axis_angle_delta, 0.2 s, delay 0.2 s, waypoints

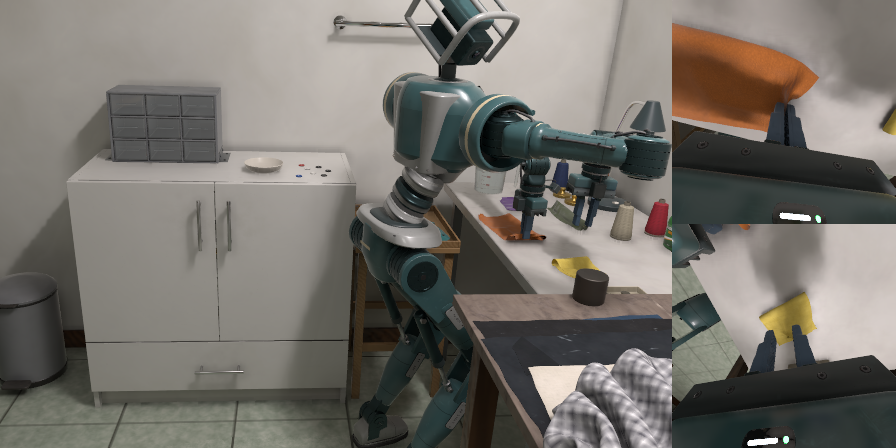R 331 -239 885, -6 2 -100, 95 -30 -7, 24. L 301 -63 785, 0 0 -100, -18 -98 0, 3. Base. Camera -842 -1400 1416, 36 87 -35, 93 -37 4

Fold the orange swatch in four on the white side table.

right position: 0.0 0.0 0.0
left position: 0.3 1.0 3.2; rotation: 0.96 -0.25 0.15 0.8; gripper: 0.1
base: -0.1 0.0 0.0
